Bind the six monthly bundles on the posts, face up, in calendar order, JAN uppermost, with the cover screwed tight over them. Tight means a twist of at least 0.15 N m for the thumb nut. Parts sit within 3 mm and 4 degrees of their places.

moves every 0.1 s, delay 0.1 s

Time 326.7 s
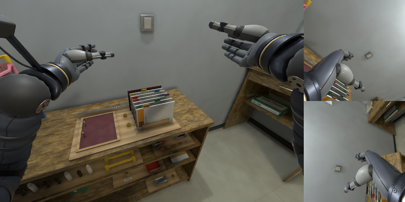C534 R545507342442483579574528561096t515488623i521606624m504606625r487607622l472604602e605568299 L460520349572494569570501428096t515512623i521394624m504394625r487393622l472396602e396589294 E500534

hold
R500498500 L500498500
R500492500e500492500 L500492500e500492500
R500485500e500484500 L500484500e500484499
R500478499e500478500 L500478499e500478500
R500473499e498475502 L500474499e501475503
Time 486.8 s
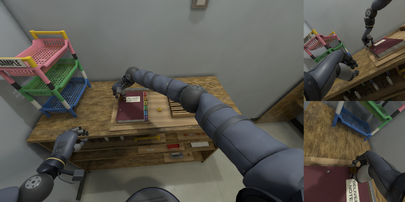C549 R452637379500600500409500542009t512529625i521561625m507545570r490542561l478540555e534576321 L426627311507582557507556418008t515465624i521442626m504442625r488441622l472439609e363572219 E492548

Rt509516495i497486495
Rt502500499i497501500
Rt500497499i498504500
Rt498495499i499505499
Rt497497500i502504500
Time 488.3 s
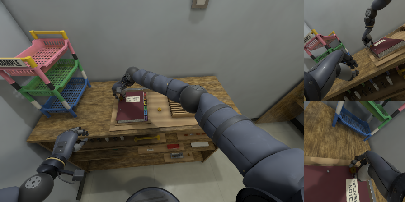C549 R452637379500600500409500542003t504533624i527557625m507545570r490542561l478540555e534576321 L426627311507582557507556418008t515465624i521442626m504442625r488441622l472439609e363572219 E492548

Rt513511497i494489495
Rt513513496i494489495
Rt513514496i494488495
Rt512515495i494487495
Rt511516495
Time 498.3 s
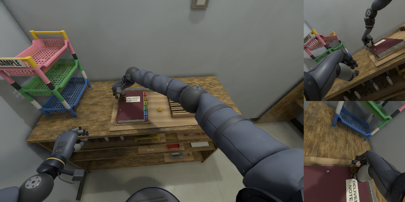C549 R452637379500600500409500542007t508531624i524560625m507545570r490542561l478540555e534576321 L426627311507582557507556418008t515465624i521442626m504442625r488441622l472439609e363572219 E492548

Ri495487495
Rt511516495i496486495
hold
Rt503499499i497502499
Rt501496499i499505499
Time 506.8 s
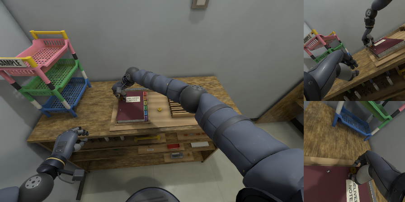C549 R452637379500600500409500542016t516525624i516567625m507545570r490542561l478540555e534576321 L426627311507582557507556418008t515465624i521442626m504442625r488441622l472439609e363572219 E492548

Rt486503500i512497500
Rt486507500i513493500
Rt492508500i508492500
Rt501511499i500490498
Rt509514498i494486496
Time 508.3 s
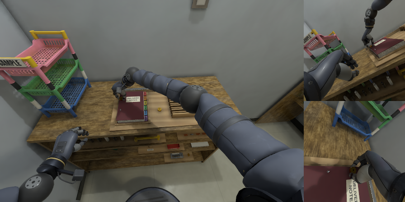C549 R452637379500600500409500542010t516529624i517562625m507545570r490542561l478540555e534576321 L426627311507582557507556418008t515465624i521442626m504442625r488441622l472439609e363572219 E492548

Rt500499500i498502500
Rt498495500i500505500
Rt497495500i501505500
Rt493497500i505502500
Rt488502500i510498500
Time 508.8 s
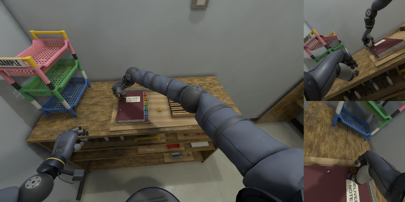C549 R452637379500600500409500542017t515525624i517567625m507545570r490542561l478540555e534576321 L426627311507582557507556418008t515465624i521442626m504442625r488441622l472439609e363572219 E492548

Rt485506500i513494500
Rt489508500i511493500
Rt497509499i503492499
Rt506512498i496488497
Rt511515497i492485495
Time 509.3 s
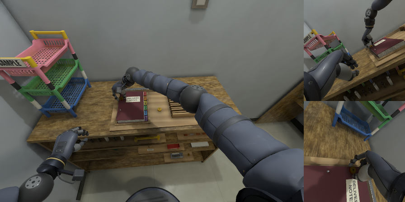C549 R452637379500600500409501542002t502534624i529557625m507545570r490542561l478540555e534576321 L426627311507582557507556418008t515465624i521442626m504442625r488441622l472439609e363572219 E492548

Rt513510499i494489497
hold
Rt513510498i495489496
Rt513511497i494489495
Rt513512496i493489494
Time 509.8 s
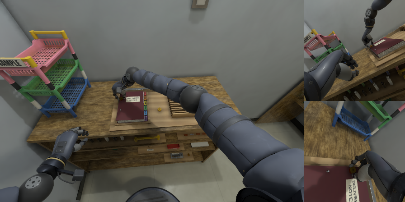C549 R452637379500600500409500542005t505532624i526559626m507545570r490542561l478540555e534576321 L426627311507582557507556418008t515465624i521442626m504442625r488441622l472439609e363572219 E492548

Rt513513496i493488494
Rt513514495
Ri497486495
Rt510516495i498485495
Rt503500500i497501500
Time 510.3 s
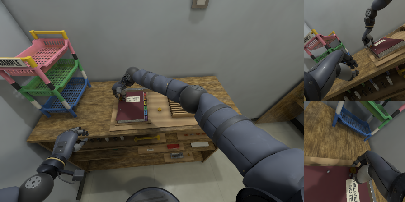C549 R452637379500600500409500542010t516529624i516563625m507545570r490542561l478540555e534576321 L426627311507582557507556418008t515465624i521442626m504442625r488441622l472439609e363572219 E492548

Rt500497500i498504500
Rt499495500i500505500
Rt496497499i503503499
Rt491500500i509500500
Rt486504500i512496500
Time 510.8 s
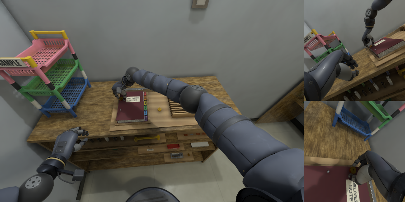C549 R452637379500600500409500542016t512525624i519567625m507545570r490542561l478540555e534576321 L426627311507582557507556418008t515465624i521442626m504442625r488441622l472439609e363572219 E492548

R500500500t486507500i512493500
Rt493508499i506492499
Rt503511499i499489498
Rt510514498i493486496
Rt512514498i493486496
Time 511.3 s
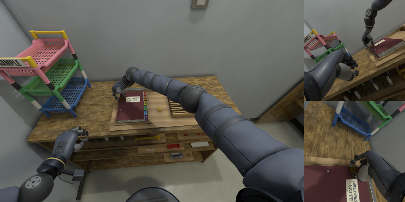C549 R452637379500600500409500542002t502534624i529557625m507545570r490542561l478540555e534576321 L426627311507582557507556418008t515465624i521442626m504442625r488441622l472439609e363572219 E492548

Rt513509499i494490497
Ri494490496
Rt513510497i494490495
Rt513512497i494489495
Rt513513496
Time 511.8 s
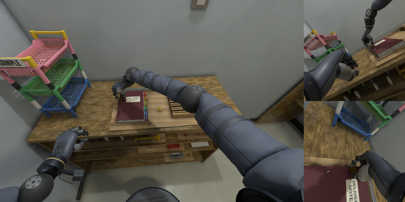C549 R452637379500600500409500542006t506531624i524560625m507545570r490542561l478540555e534576321 L426627311507582557507556418008t515465624i521442626m504442625r488441622l472439609e363572219 E492548

Rt513514495i495487494
Rt512515495i496487495
Rt511516495i496486495
hold
Rt503498499i498502499
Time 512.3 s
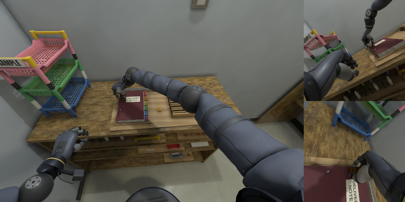C549 R452637379500600500409500542010t515529625i515563626m507545570r490542561l478540555e534576321 L426627311507582557507556418008t515465624i521442626m504442625r488441622l472439609e363572219 E492548

Rt501495499i500505499
Rt498496500i501504500
Rt493498500i506502500
Rt487503500i511498500
Rt486506500i514494500
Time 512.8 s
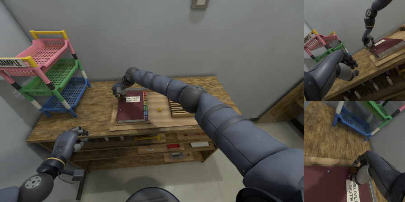C549 R452637379500600500409500542016t509525624i521567625m507545570r490542561l478540555e534576321 L426627311507582557507556418008t515465624i521442626m504442625r488441622l472439609e363572219 E492548

Rt490508500i509493500
Rt499510499i502491499
Rt508513499i495487497
Rt512515497i493485495
Rt513510499i494489497
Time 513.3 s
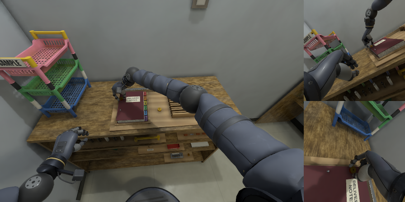C549 R452637379500600500409500542001t502535624i528557625m507545570r490542561l478540555e534576321 L426627311507582557507556418008t515465624i521442626m504442625r488441622l472439609e363572219 E492548

Ri494490496
Rt513509498i494490496
Rt513511497i494489495
Rt513512496i494489495
Rt513513495i494488494
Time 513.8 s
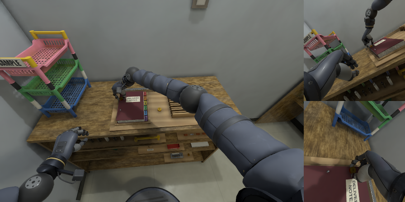C549 R452637379500600500409500542007t507531625i524560626m507545570r490542561l478540555e534576320 L426627311507582557507556418008t515465624i521442626m504442625r488441622l472439609e363572219 E492548

Rt512515495i495487495
Ri496486495
Rt509516495
Rt502499500i497501500
Rt501496499i499504499
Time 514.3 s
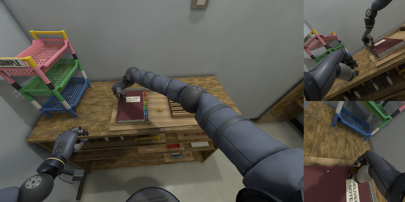C549 R452637379500600500409500542011t515529625i516563626m507545570r490542561l478540555e534576320 L426627311507582557507556418008t515465624i521442626m504442625r488441622l472439609e363572219 E492548

Rt500496499i500505499
Rt496498500i504503500
Rt490501500i510500500
Rt486505500i513495500
Rt487507500i512493500
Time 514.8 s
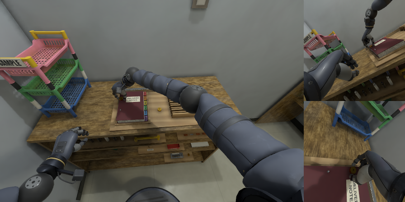C549 R452637379500600500409500542014t506527624i525566625m507545570r490542561l478540555e534576321 L426627311507582557507556418008t515465624i521442626m504442625r488441622l472439609e363572219 E492548

Rt495508500i505492500
Rt505512499i497488498
Rt511515498i492485496
Rt513510499
Rt513509499i494490496
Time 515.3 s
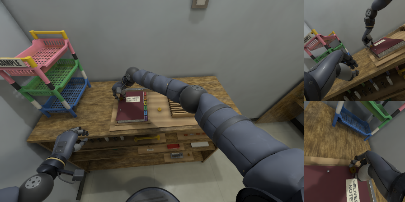C549 R452637379500600500409500542003t503533624i527557625m507545570r490542561l478540555e534576321 L426627311507582557507556418008t515465624i521442626m504442625r488441622l472439609e363572219 E492548

Rt513510498
Rt513511497i495489495
Rt512512496i494489495
Rt513513495i494488494
Rt512514495i494487494
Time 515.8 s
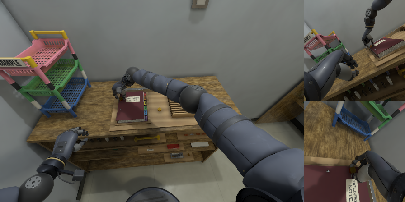C549 R452637379500600500409500542008t509530624i522561626m507545570r490542561l478540555e534576320 L426627311507582557507556418008t515465624i521442626m504442625r488441622l472439609e363572219 E492548

Rt511516495
Ri497485495
Rt503500500i497501500
Rt501497499i498503500
Rt500496499i500505500
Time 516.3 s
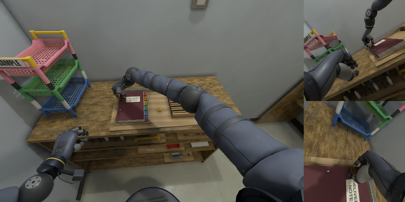C549 R452637379500600500409500542012t515527625i515564626m507545570r490542561l478540555e534576321 L426627311507582557507556418008t515465624i521442626m504442625r488441622l472439609e363572219 E492548

Rt498497500i502503500
Rt493499500i508501500
Rt487503500i512497500
Rt486507500i513494500
Rt492508500i508493500
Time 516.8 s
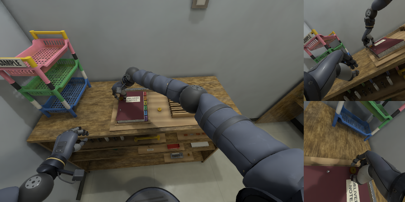C549 R452637379500600500409500542012t503527624i527564626m507545570r490542561l478540555e534576321 L426627311507582557507556418008t515465624i521442626m504442625r488441622l472439609e363572219 E492548

Rt501511499i500490498
Rt509514498i494486496
Rt511515498i492485495
Rt513510499i494489497
Ri494490496
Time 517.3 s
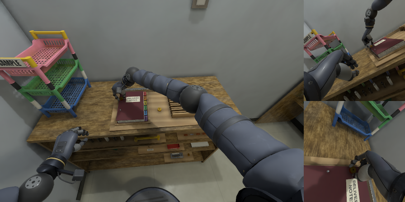C549 R452637379500600500409500542002t502534624i527557625m507545570r490542561l478540555e534576321 L426627311507582557507556418008t515465624i521442626m504442625r488441622l472439609e363572219 E492548

Rt514510497
Ri494489494
Rt513513495
Rt512514495i495487494
Rt511515495i496487495
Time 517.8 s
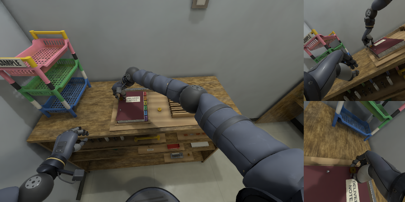C549 R452637379500600500409500542009t510530624i522561625m507545570r490542561l478540555e534576320 L426627311507582557507556418008t515465624i521442626m504442625r488441622l472439609e363572219 E492548

Rt510516495
Ri498485495
Rt502499500i497502500
Rt501496500i498505500
Rt499496500i500505500
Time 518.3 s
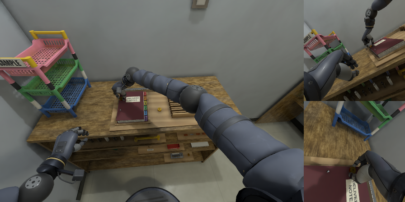C549 R452637379500600500409500542013t516527625i515565625m507545570r490542561l478540555e534576320 L426627311507582557507556418008t515465624i521442626m504442625r488441622l472439609e363572219 E492548

Rt495498500i506502500
Rt489501499i511498500
Rt486505500i514494500
Rt489507500i510493500
Rt497509500i503492499
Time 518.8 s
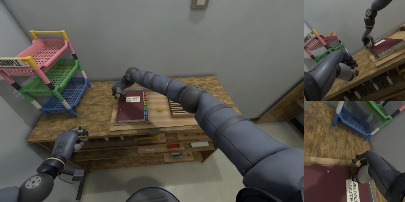C549 R452637379500600500409500542010t502529624i530562626m507545570r490542561l478540555e534576321 L426627311507582557507556418008t515465624i521442626m504442625r488441622l472439609e363572219 E492548

Rt506513499i496488497
Rt511515497i492485495
Rt513510498i494489496
Ri494490496
Rt512511498i494490496
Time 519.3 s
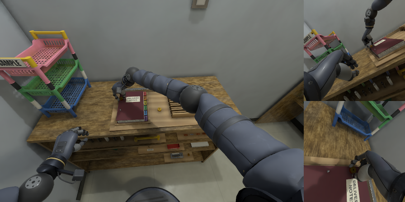C549 R452637379500600500409500542004t505532625i527557625m507545570r490542561l478540555e534576321 L426627311507582557507556418008t515465624i521442626m504442625r488441622l472439609e363572219 E492548

R500500500t512512497
Rt512513496i494489495
Rt512514495
Rt511515495i495488495
Ri496487495
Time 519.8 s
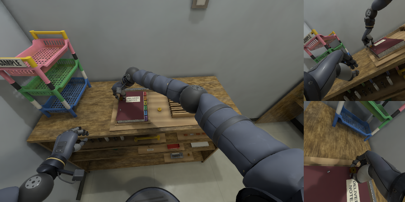C549 R452637379500600500409500542009t514529625i520561626m507545570r490542561l478540555e534576321 L426627311507582557507556418008t515465624i521442626m504442625r488441622l472439609e363572219 E492548

Rt507517495i497486495
Rt500500499i496502500
Rt499497499i498504500
Rt498495499i499505500
Rt496497500i503503500
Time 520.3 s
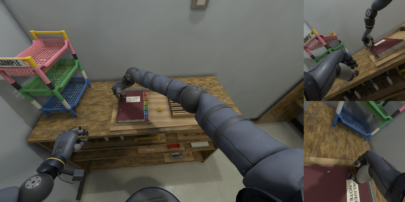C549 R452637379500600500409500542014t516526624i515566626m507545570r490542561l478540555e534576321 L426627311507582557507556418008t515465624i521442626m504442625r488441622l472439609e363572219 E492548

Rt490500500i508500500
Rt486504500i513496500
Rt486507500i512494500
Rt493508500i506493499
Rt503511499i499489498
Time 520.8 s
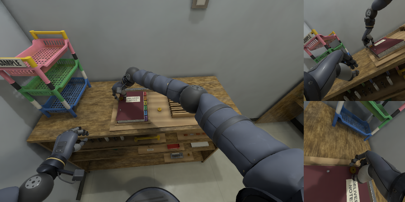C549 R452637379500600500409500542008t500531624i530561626m507545570r490542561l478540555e534576321 L426627311507582557507556418008t515465624i521442626m504442625r488441622l472439609e363572219 E492548

Rt510514498i493486496
Rt512514497i493486495
Rt513509499i494489496
Rt513509498i495489496
Ri494489495
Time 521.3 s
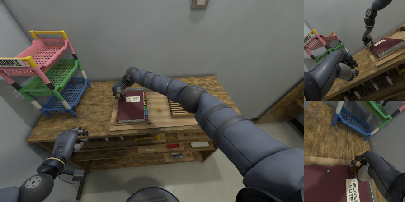C549 R452637379500600500409500542003t504533624i527558625m507545570r490542561l478540555e534576321 L426627311507582557507556418008t515465624i521442626m504442625r488441622l472439609e363572219 E492548

Rt513511497i494489495
Rt513512496i493488494
Rt513514495
Rt512515495i495486495
Rt510516495
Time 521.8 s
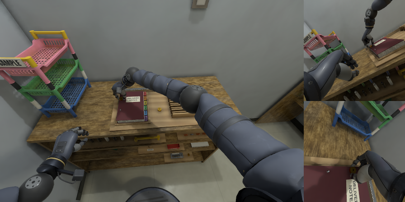C549 R452637379500600500409500542009t511529624i519562625m507545570r490542561l478540555e534576320 L426627311507582557507556418008t515465624i521442626m504442625r488441622l472439609e363572219 E492548

Rt509517495i499485495
Rt502498499i498502499
Rt499495499i499505499
Rt497495500i501504500
Rt492498500i506502500
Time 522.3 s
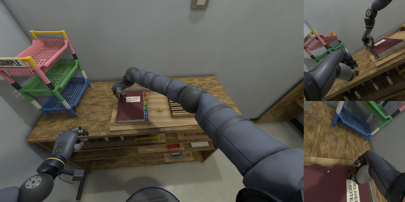C549 R452637379500600500409500542016t515525624i516567625m507545570r490542561l478540555e534576321 L426627311507582557507556418008t515465624i521442626m504442625r488441622l472439609e363572219 E492548

Rt487502500i511498500
Rt486507500i514494500
Rt490508500i509493500
Rt500510500i502491499
Rt508513499i495487497
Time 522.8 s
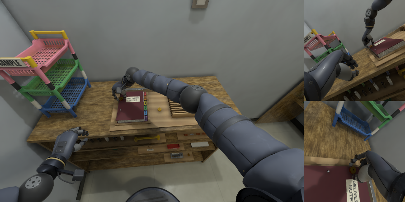C549 R452637379500600500409500542005t500533624i530560625m507545570r490542561l478540555e534576321 L426627311507582557507556418008t515465624i521442626m504442625r488441622l472439609e363572219 E492548

Rt511515497i492485495
Rt513509499i494489497
Rt512509498i494490496
Rt513510498
Rt513511497i494489495
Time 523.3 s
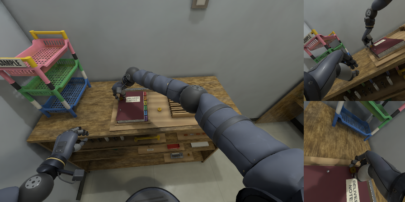C549 R452637379500600500409500542004t505532624i526558625m507545570r490542561l478540555e534576321 L426627311507582557507556418008t515465624i521442626m504442625r488441622l472439609e363572219 E492548

Rt513512496i494488495
Rt513513495i494488494
Ri495487494
Rt511516495i496486495
hold
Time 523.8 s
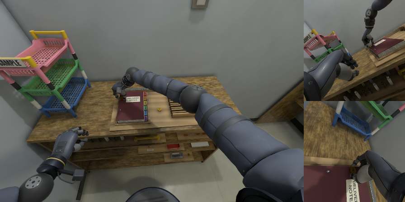C549 R452637379500600500409500542010t513529624i518562625m507545570r490542561l478540555e534576320 L426627311507582557507556418008t515465624i521442626m504442625r488441622l472439609e363572219 E492548

Rt503499500i497501500
Rt501496500i498504500
Rt500495499i500504499
Rt496497499i504503499
Rt490501500i510499500
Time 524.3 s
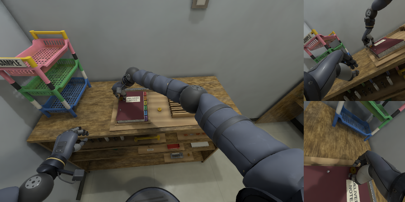C549 R452637379500600500409500542016t515525624i516567625m507545570r490542561l478540555e534576321 L426627311507582557507556418008t515465624i521442626m504442625r488441622l472439609e363572219 E492548

Rt486505500i513495500
Rt487507500i512493500
Rt495509500i505492500
R500500500t505512499i497489498
Rt511515498i492485496
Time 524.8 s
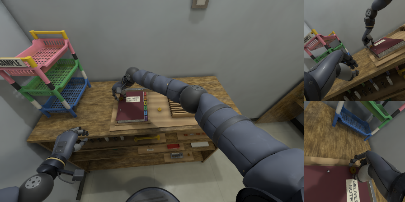C549 R452637379500600500409501542003t501534624i530557625m507545570r490542561l478540555e534576321 L426627311507582557507556418008t515465624i521442626m504442625r488441622l472439609e363572219 E492548

Rt513510499i493489496
hold
Rt513509498
Rt513511497i495489495
Rt513512496i494489495
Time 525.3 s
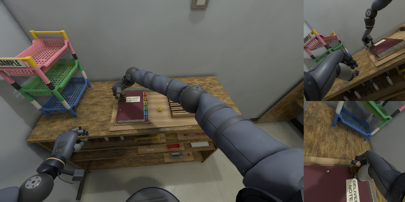C549 R452637379500600500409500542005t505532624i526558626m507545570r490542561l478540555e534576320 L426627311507582557507556418008t515465624i521442626m504442625r488441622l472439609e363572219 E492548

Rt513513495i494488494
Rt512514495i494487494
Rt511515495
Rt510516495i497485495
Rt504500500i497501500
